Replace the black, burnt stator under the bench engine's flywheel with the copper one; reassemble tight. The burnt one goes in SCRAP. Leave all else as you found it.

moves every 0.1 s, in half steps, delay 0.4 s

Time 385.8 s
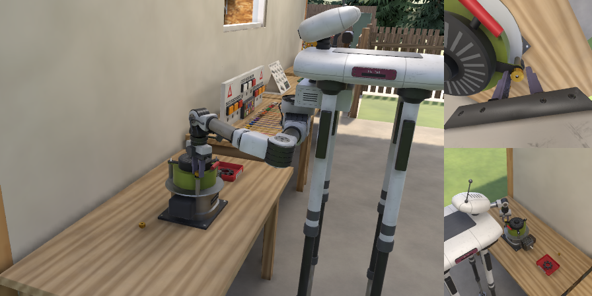C520 R483658617500600500568500427033e551609557

R500500500500384500500
R500500500502386501500
R500500500502386501500e505496497
R500500500502386501500
R499500502500386500500
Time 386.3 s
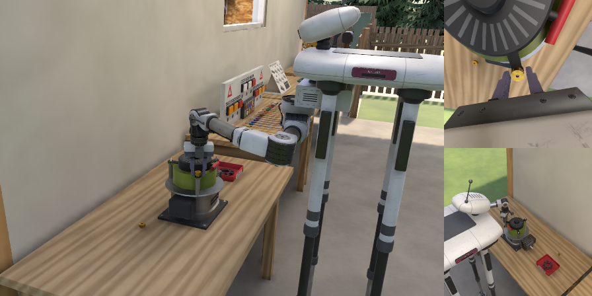C520 R483658617500600500597500523033e551607557

R500500500500388500500
R500500500500400500500
R500500500500416500479e500498500
R500500500500450500500
hold
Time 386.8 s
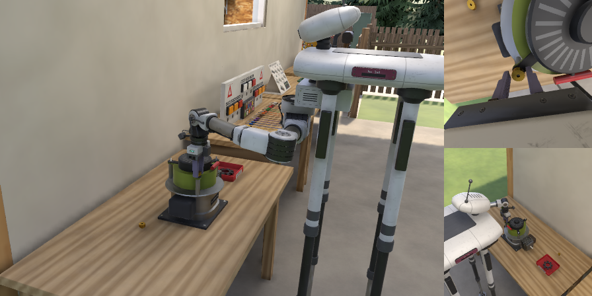C520 R483658617500600500530500596033e551604557

hold
hold
hold
R501500498500504500500
R501500498500532500500
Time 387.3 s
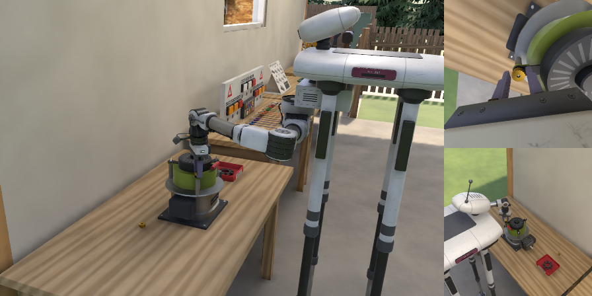C520 R483658617501600500471500596033e551603557

R501500498498564499500
R501500498498590499500
R501500498498606499500
R501500498498612499500
R501500498497614501500
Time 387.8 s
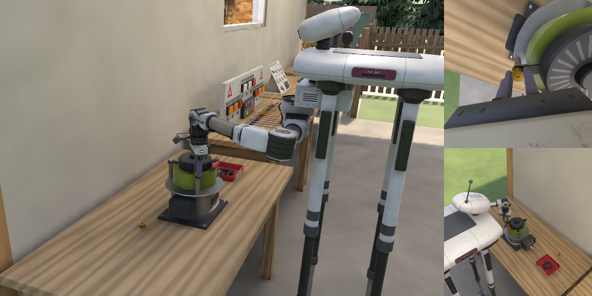C520 R483658617500600500479500598023e551603557

R501500498497614501500
R501500498497614501500
R501500498497614501500e497512501
R501500498497614501500
R501500498497612501500
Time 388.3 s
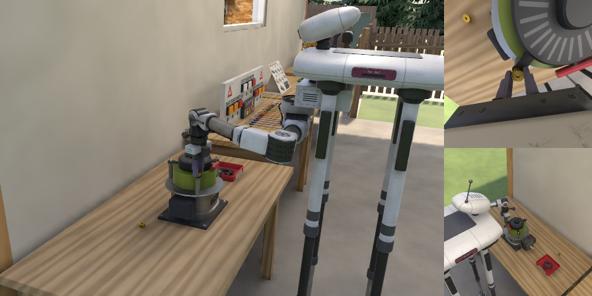C520 R483658617500600501566499575023e551605557

R501500498497612501500
R501500498497614501500
R501500498497614501500
R501500498497614501500
R501500498497612501500
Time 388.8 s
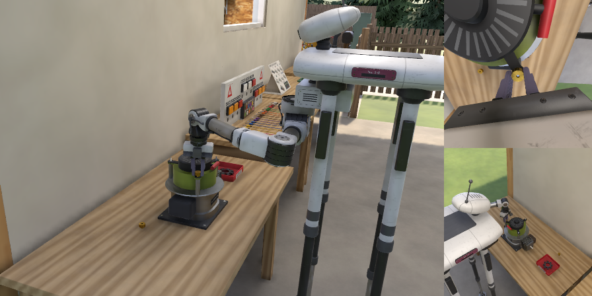C520 R483658617500600501598500482023e551608557

R501500498497602501500e501508498
R501500498497588501500
R501500498498570499500
R503500499498552499500
R503500499498530499500
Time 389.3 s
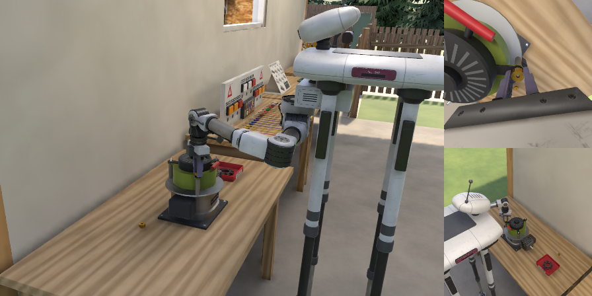C520 R482658617500600501535500406023e551609557

hold
hold
R501500498500504500512
hold
hold
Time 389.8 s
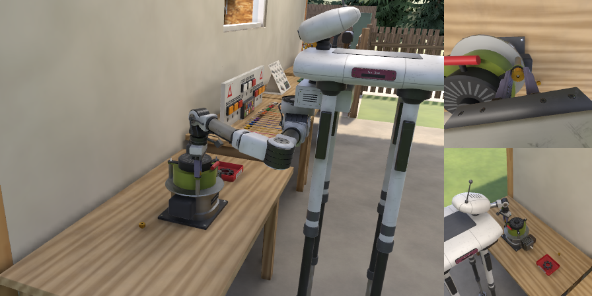C520 R483658617500600500483500402024e551610557

hold
hold
hold
R500498500
R500482500
R500462500
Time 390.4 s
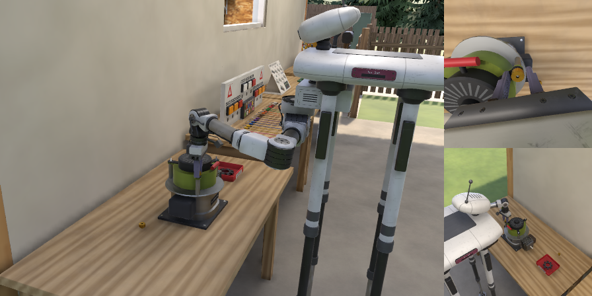C520 R483658617500600500481500402036e551611557

R500436500500498500500e501436503
R496418501500490500504e498420508
R473424498500456500500e485428514
R450446492500418500500e471452518
R434468489502396501500e464460522
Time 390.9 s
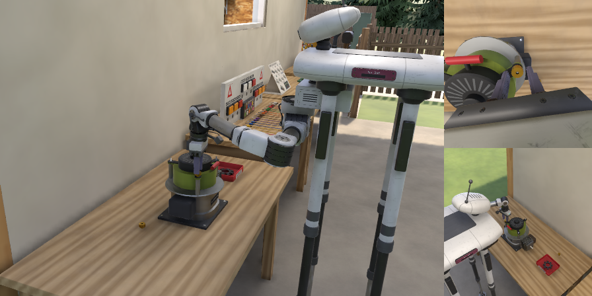C520 R483653617500600500480500402036e551608557

R430486488502388501500
R430498488502386501500
R428506487500386500500
R428516487500386500500
R429524485499386502500
